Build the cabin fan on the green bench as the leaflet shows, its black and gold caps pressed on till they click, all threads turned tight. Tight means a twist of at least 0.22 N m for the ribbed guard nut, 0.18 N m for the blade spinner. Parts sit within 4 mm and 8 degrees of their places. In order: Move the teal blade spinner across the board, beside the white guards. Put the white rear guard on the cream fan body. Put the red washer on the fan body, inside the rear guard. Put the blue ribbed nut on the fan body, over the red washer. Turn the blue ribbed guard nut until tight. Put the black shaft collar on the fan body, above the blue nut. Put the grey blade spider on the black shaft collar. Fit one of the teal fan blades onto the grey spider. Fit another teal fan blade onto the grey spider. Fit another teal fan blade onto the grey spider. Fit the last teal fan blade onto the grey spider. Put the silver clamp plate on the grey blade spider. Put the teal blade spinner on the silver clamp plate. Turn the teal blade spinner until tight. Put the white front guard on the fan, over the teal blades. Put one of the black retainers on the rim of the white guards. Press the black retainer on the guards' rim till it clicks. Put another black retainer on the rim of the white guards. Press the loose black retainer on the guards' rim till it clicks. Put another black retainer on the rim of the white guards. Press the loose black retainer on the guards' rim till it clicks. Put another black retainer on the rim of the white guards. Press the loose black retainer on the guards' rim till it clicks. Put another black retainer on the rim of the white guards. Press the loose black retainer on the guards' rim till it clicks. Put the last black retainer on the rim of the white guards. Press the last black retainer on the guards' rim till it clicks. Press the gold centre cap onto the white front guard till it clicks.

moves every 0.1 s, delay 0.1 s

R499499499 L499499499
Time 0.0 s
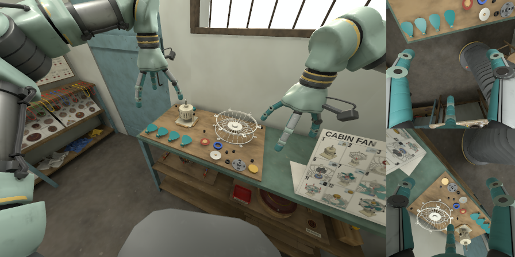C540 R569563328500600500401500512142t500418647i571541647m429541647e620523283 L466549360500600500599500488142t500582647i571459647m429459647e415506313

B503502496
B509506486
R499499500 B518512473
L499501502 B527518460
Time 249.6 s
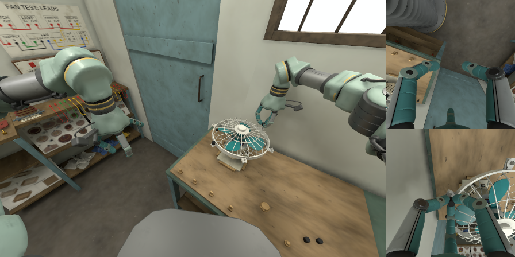C540 R582592375500600499408500461009t500489646i511506645m489507646e596531305 L441578321500600500404500473102t500534646i529483646m405445630e377532296

hold
hold
Rt501511494i485493492m516493490
hold
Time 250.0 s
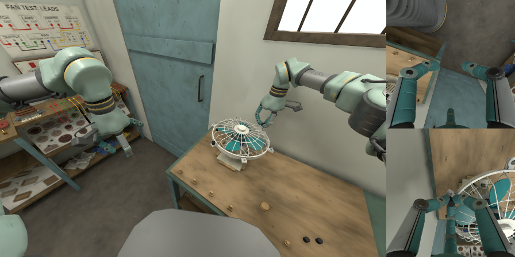C540 R582592375500600500408499461009t500489646i511506646m489507646e597532305 L441578321500600500404500473102t500534646i529483646m405445630e377532296

R502499497
hold
R502499497
hold
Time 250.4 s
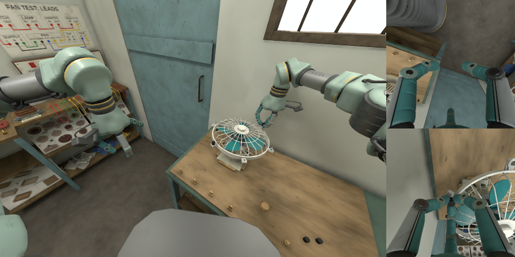C540 R583592374499600500408499461009t500489646i512506646m490508645e597532305 L441578321500600500404500473102t500534646i529483646m405445630e377532296

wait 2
R501499498
R502499499
Rt501510495i484493491m515491491
R502501499
R501503499
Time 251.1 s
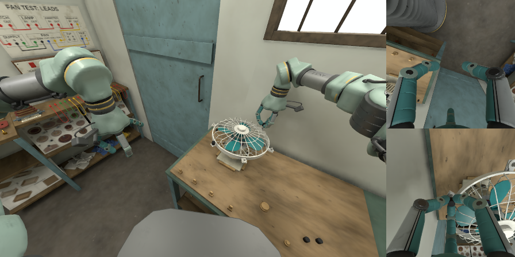C540 R583592375499600500408499461009t500489646i512506646m489507645e597532305 L441578321500600500404500473102t500534646i529483646m405445630e377532296

R500504498
R500505498
R500505498t501511494m515492491
R500505498t501511494
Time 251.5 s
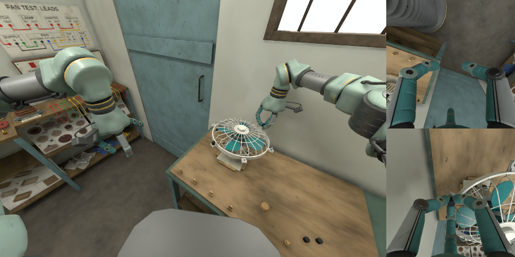C540 R583593375499600500408499461009t500489646i512506646m489507645e597533305 L441578321500600500404500473102t500534646i529483646m405445630e377532296

R500504498t501510494
R500504498t501510494
Rt501510495i483492490
Rt501510495
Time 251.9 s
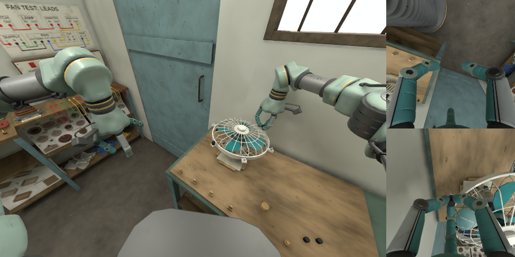C540 R583596375500600500408499460009t500489645i512507646m489507645e598534305 L441578321500600500404500473102t500534646i529483646m405445630e377532296

Rt501510495
Rt501510495
Rt501510495
Rt501509496i486494492m513493493
Rt501504498i494497497m505497497
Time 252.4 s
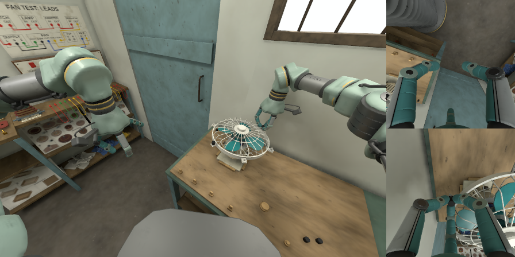C540 R583596375499600500408499461009t500489646i512506646m489507645e598534305 L441578321500600500404500473102t500534646i529483646m405445630e377532296

R501499498500499500500t500499500i501500500m499500500
R500499498t500498500i502501500m499501500
R499498497t500497500i503502500m498501500
R499496497t500496500i503502500m497502500
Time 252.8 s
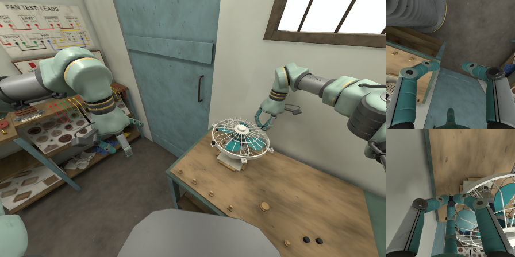C540 R583596375500600500408499460013t500487646i514507646m487508646e598534305 L441578321500600500404500473102t500534646i529483646m405445630e377532296

R500493498t500494500i504503500m496503500
R500489498501501499500m497502500
R500485498m498501500
R500486498t500498500
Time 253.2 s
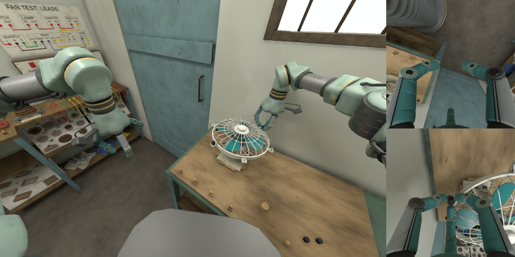C540 R583594374500600500408500460023t500481646i517510646m484510646e598532305 L441578321500600500404500473102t500534646i529483646m405445630e377532296

R500491498500500500500m499500501
Rt500499501
hold
hold
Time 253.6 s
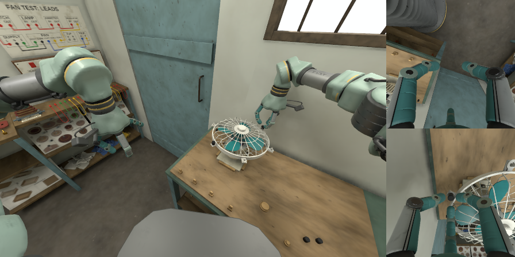C540 R583591374500600500408500460025t500479647i518510646m482511647e597531305 L441578321500600500404500473102t500534646i529483646m405445630e377532296

hold
Rt500506500i497498501m505497500
hold
Rt500506499i496498500m505497499
Rt500506500i495497500m505497500
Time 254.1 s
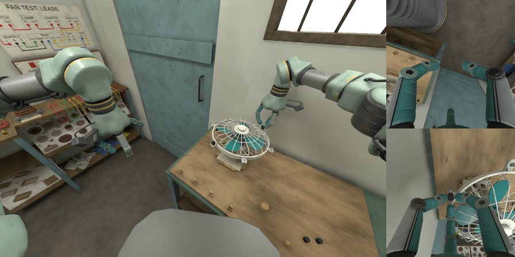C540 R583591374500600500408500460016t500485647i515509647m487508647e597531305 L441578321500600500404500473102t500534646i529483646m405445630e377532296

Rt500505500i495497500m505497500
Rt500505500i495497500
Rt500506500i495497500m505497500
Rt500505500i495497500m505497500
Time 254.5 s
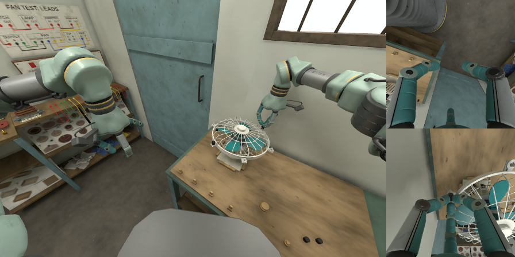C540 R583591374500600500408500460006t500490647i510506647m491506647e597531305 L441578321500600500404500473102t500534646i529483646m405445630e377532296

R500502498t500505500i495497500m505497500
R500506498t500502499i497498498m503498498
R500511498t500506497i493496496m507495496
R501512498
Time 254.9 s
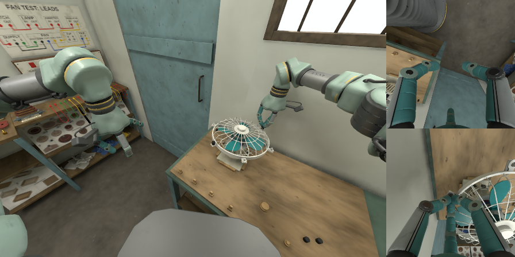C540 R583592375500600500408500460000t500493647i508504647m494504647e598532305 L441578321500600500404500473102t500534646i529483646m405445630e377532296

R502512498
R502511498t500509496i489494494m511493494
Rt500510495i488493493m512493493
R502510498t500511495i487493493m513492493
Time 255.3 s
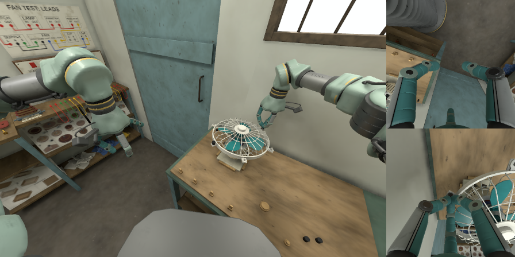C540 R583593375500600501408501460000t500493647i508504647m494504647e598532305 L441578322500600500404500473102t500534646i529483646m405445630e377532297

R502504498t500512494i486492492m514492492
R502498498t500513493i485492491m515491491
R502497498t500514493i484491490m516490490
Rt500514492i483490489m517490489
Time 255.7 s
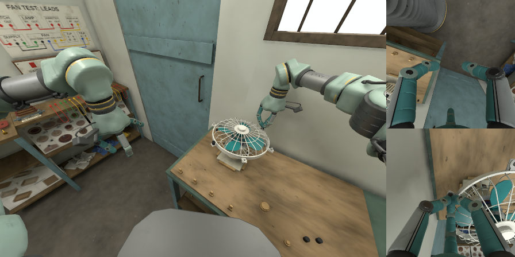C540 R583592375500600500408500460000t500494647i507505647m495504647e597532305 L441578322500600500404500473102t500534646i529483646m405445630e377532296

Rt500515492i482489488m517489488
Rt500515491i481488487m518488487
Rt500515491
Ri482489487
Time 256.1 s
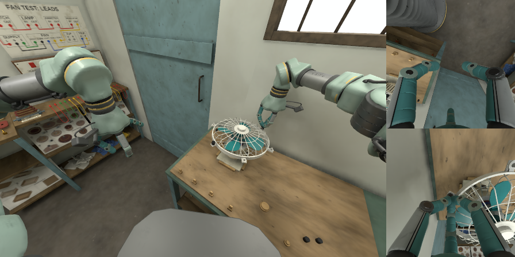C540 R583592374500600500408500460000t500495647i506504647m495504647e597532305 L441577321500600500404500473102t500534646i529483646m405445630e377532296

Ri481489486m519488486
Rt500516491i480488486m520487486
Rt500517490i479488485m521487485
R500498498t500518489i479487484m522486483
Ri478487483m523486482
Rt500512493i485491490m516490489
Rt500505497i493496496m507495496
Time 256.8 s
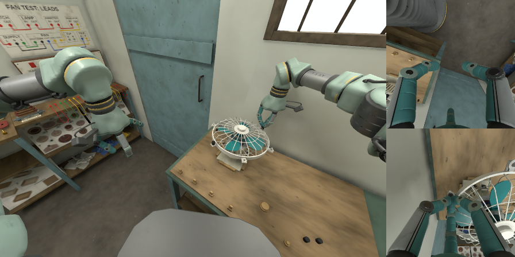C540 R583592374500600500408500460000t500494647i507504647m494504648e597532305 L441578321500600500404500473102t500534646i529483646m405445630e377532296

Rt500503498i496498497m504497497
R500499498
R500492498t500504497
R500480498m505497497
R500465498
R500454498t500503498
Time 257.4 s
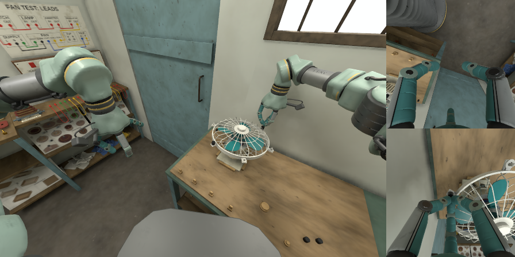C540 R583587374500600500408500460000t500493646i507504647m494505647e596529304 L441578321500600500404500473102t500534646i529483646m405445630e377532296

R500446498
R500444498m505498497
R500448498
R499456498
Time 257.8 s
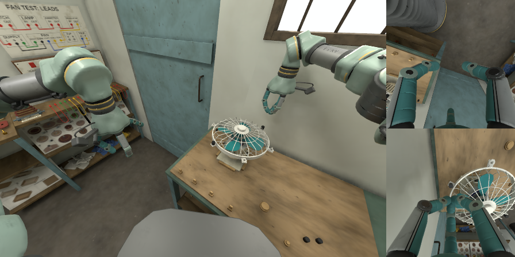C540 R583571375500600500408500460000t500493646i507504647m494505647e592521304 L441578321500600500404500473102t500534646i529483646m405445630e377532296

R499469497
R500483497
hold
hold
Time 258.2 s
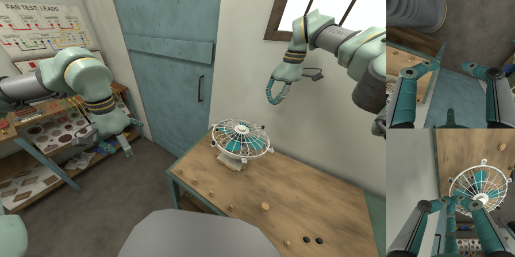C540 R583561374500600500408500460000t500493646i507504647m494505647e586516305 L441578321500600500404500473102t500534646i529483646m405445630e377532296

R501499498
hold
hold
hold
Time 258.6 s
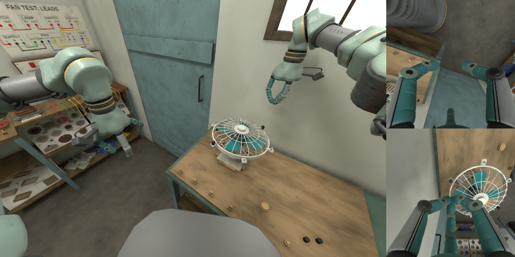C540 R583561375500600500408500460000t500493646i507504647m494505647e585516305 L441578321500600500404500473102t500534646i529483646m405445630e377532296

hold
hold
R501500496
hold
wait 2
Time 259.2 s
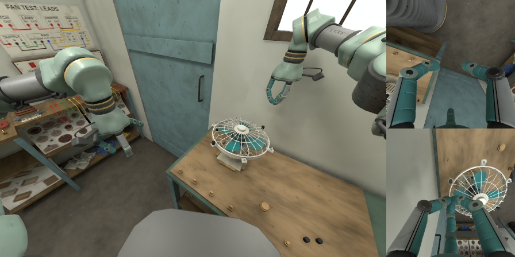C540 R583561374500600500408500460000t500493646i507504647m494505647e586516305 L441578321500600500404500473102t500534646i529483646m405445630e377532296

hold
B500500495
B500500487
B500500478
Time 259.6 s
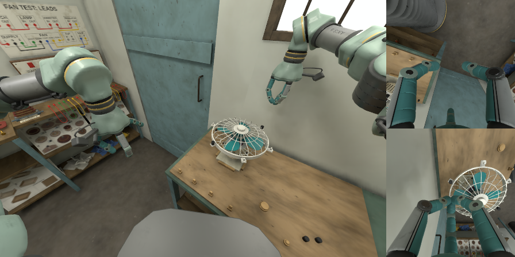C540 R583561374500600500408500460000t500493646i507504647m494505647e586516305 L441578321500600500404500473102t500534646i529483646m405445630e377532295

B500500469
B500500460
B500500451
R501500497 B500500444
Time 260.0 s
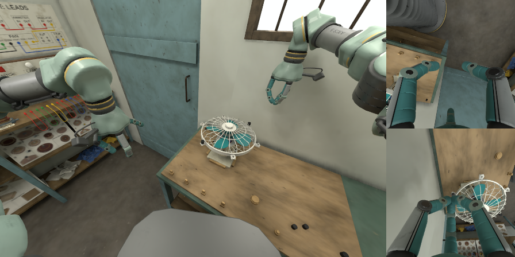C540 R583561374500600500408500460000t500493646i507504647m494505647e586516304 L441578321500600500404500473102t500534646i529483646m405445630e377532296

B500500438
B500500432
B499500427
B499500423
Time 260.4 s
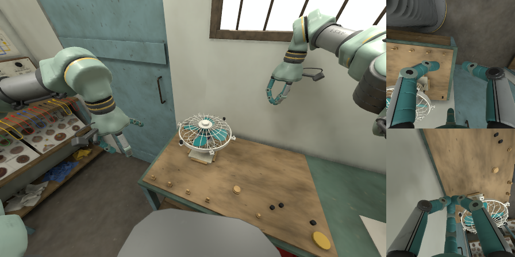C540 R583561374500600500408500460000t500493646i507504647m494505647e586516304 L441578321500600500404500473102t500534646i529483646m405445630e377532296

B500500420
B500500418
B500500418
B500500419
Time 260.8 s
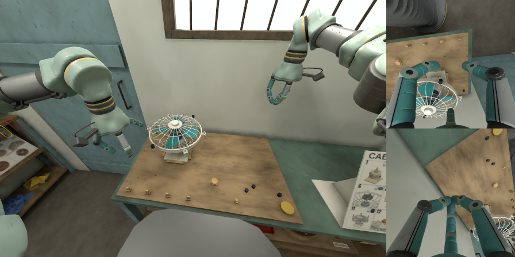C540 R583561374500600500408500460000t500493646i507504647m494505647e586516304 L441578321500600500404500473102t500534646i529483646m405445630e377532296

B500499420
B500499423
B500500427
B499500432
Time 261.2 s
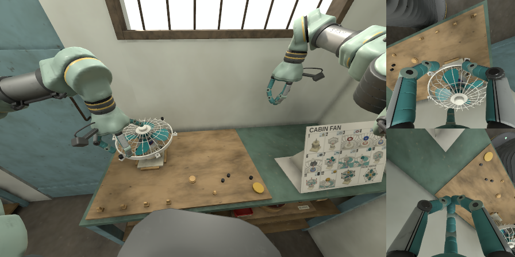C540 R583561374500600500408500460000t500493646i507504647m494505647e586516304 L441577321500600500404499473102t500534646i529483646m405445630e377532296

B499500437
B500500444
B500500451
B500500460
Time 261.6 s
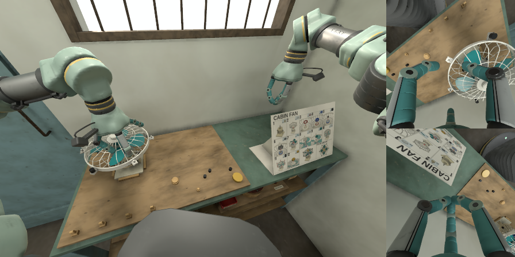C540 R583561374500600500408500460000t500493646i507504647m494505647e586516304 L441577321500600500404500473102t500534646i529483646m405445630e377532296

B500500468
B500500477
B500500486
hold
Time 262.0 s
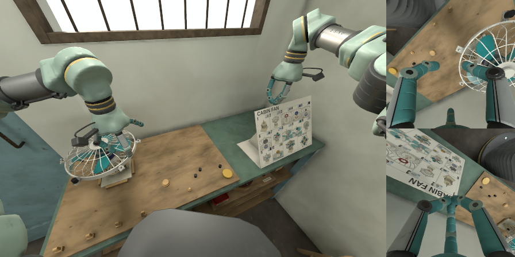C540 R583561374500600500408500460000t500493646i507504647m494505647e586516304 L441578321500600500404499473102t500534646i529483646m405445630e377532296

hold
hold
Rm504498498
hold
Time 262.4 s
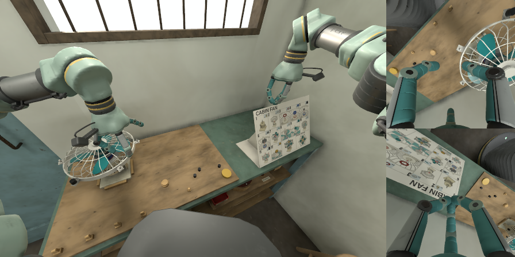C540 R583561374500600500408500460000t500493646i507504647m494505647e586516304 L441578321500600500404500473102t500534646i529483646m405445630e377532296

hold
L515504502500504500500t500498500i499501500m529517517
L530509506500508500500m534520517
L546518510500513500500m530517513
L554523513500517500500m518510503
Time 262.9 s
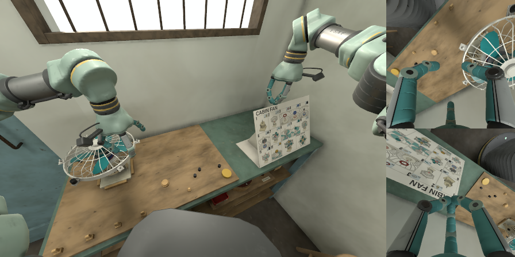C540 R583561374500600500408500460000t500493646i507504647m494505647e586516305 L447580323500600500402500478080t500532646i528484646m431461645e383533303

L558528513500520500500m513507501
L559530513501522500500m512506500
L559531512501524499500m511506500
L559531513501525499500m511506500
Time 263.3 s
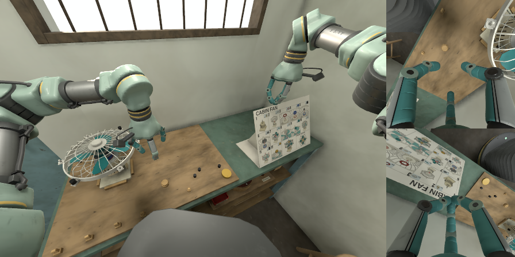C540 R583561374500600500408500460000t500493646i507504647m494505647e586516304 L465589328499600500400499502067t500532646i528484646m448470646e399536316

L558531513500525499500m511507500
L558532513500526499500m511507500
Ri494498498 L558532513500526499500m511506500
L558532513501526499500m510506500
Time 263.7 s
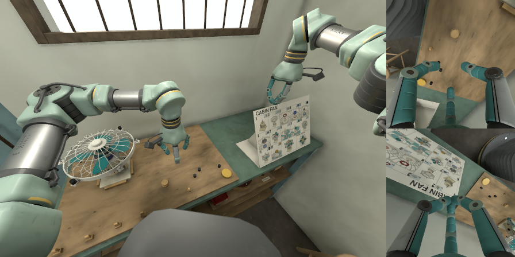C540 R583561374500600500408500460000t500493646i507504647m494505647e586516304 L485601333500600499405500532057t500532646i528484646m460477646e418542326

L557532513501526500500m510506500
L557532513501525500500t500497499i496502499m502501499
L557533513501525500500t500491497i488507496m508504497
L557533513501523499500t500499500i499500500m501501500
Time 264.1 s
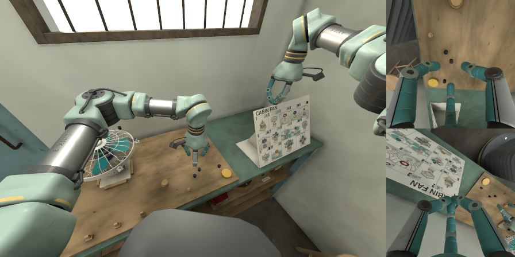C540 R583561374500600500408500460000t500493646i507504647m494505647e586516304 L505612338499600500419500559048t500531646i526485646m469482646e438547330

L556534513500522499500t500496499i495503498m509505498
L554533513500520499500t500506502i507496502m500500502
L547531511501517499500
L537527508501513499500
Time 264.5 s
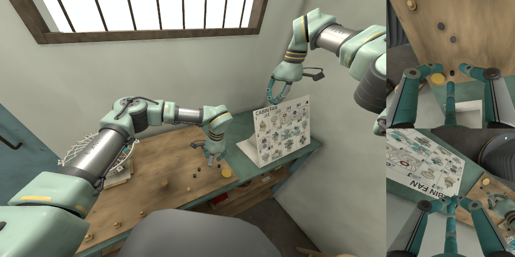C540 R583561374500600500408500460000t500493646i507504647m494505647e586516304 L524624343499600499437500577041t500529646i524487645m474485645e458554330

L522517504501508499500
Ri495498497 L509508501
L501501500
hold
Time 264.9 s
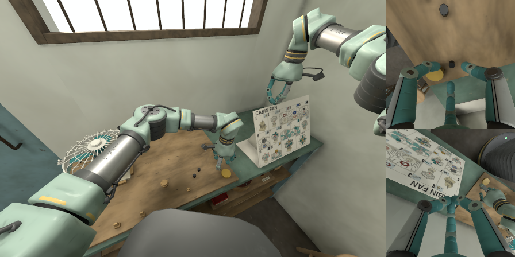C540 R583561374500600500408500460000t500493646i507504647m494505647e586516304 L532630345500600500444500583048t500532647i528484646m472484647e464557329

hold
hold
L497507500t500492500i493504500m507504500
L495515501t500488500i490505500m510506500
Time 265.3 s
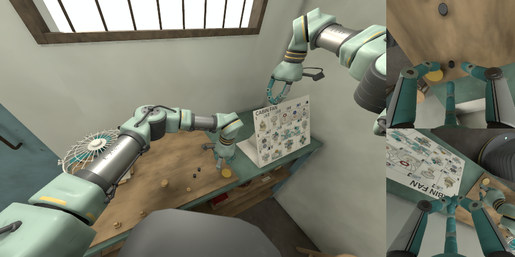C540 R583561374500600500408500460000t500493646i507505647m494505647e586516304 L532631346500600500444500583046t500531647i527485646m473484647e464558329

L494519501t500488500i490506500m511506500
L496517500t500488500i490506500m511506500
L497510499t500494500i493504500
L499505498500499500500t500496498i495503498m506503497
